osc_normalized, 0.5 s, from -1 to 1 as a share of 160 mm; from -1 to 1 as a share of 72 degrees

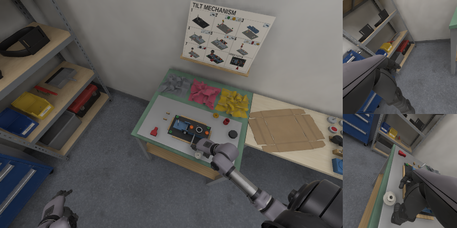R 309 -311 810, 0 -1 -100, 97 24 0, 24, tips 16 20 108, 23 74 110, 5 43 75, -11 40 66, -27 38 60. L 456 339 889, 0 0 -100, -100 0 0, 96, tips 15 12 123, 26 -105 124, 5 -106 125, -16 -106 122, -40 -102 103. Base. Head -36 60. Camera 214 -39 1668, 41 -29 -87, -58 -81 0

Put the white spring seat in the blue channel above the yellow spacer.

[-0.004, 0.009, -0.019, -0.001, 0.001, 0.011, 0.53, 0.000, -0.010, 0.000, -0.004, -0.004, 0.000, 0.000, 0.000, -0.006, 0.000, -0.001, -0.001, 0.000, -0.001, -0.003, 0.000, 0.000, 0.000, 0.000, 0.000, 0.000, -1.00, 0.000, 0.000, 0.000, 0.000, 0.000, 0.000, 0.000, 0.000, 0.000, 0.000, 0.000, 0.000, 0.000, 0.000, 0.000, 0.000, 0.000, 0.000, 0.000, 0.000]
